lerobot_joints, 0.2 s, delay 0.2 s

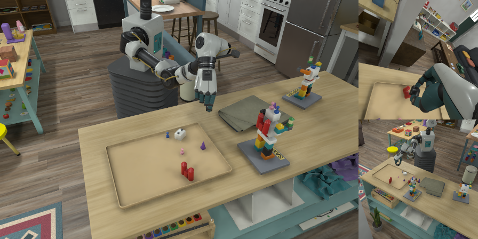R joints 78 18 65 -24 -110 37, 598 -468 303, 1 0 -100, 40 -92 0, 10, tips 15 28 124, 15 62 125, 7 45 63, -10 43 56, -22 42 51. Torso joints 262. Base. Camera 846 -1188 833, -36 70 -62, 89 46 -1
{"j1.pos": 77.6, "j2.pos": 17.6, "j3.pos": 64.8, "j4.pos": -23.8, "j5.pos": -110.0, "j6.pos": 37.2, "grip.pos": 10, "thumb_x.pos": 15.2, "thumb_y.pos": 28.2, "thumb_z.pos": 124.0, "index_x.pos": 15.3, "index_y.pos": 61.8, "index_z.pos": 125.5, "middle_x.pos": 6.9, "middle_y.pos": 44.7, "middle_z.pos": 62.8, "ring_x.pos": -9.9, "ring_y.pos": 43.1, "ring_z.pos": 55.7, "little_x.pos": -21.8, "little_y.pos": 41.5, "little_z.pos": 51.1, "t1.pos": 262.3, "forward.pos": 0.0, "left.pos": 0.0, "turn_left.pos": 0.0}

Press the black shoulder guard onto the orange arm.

{"j1.pos": 77.8, "j2.pos": 17.2, "j3.pos": 64.3, "j4.pos": -24.2, "j5.pos": -109.8, "j6.pos": 37.3, "grip.pos": 0, "thumb_x.pos": 16.0, "thumb_y.pos": 42.9, "thumb_z.pos": 120.2, "index_x.pos": 17.2, "index_y.pos": 47.5, "index_z.pos": 120.7, "middle_x.pos": 6.9, "middle_y.pos": 44.8, "middle_z.pos": 62.7, "ring_x.pos": -10.1, "ring_y.pos": 43.4, "ring_z.pos": 55.4, "little_x.pos": -21.3, "little_y.pos": 40.9, "little_z.pos": 51.2, "t1.pos": 262.3, "forward.pos": 7.6, "left.pos": 6.7, "turn_left.pos": 2.0}
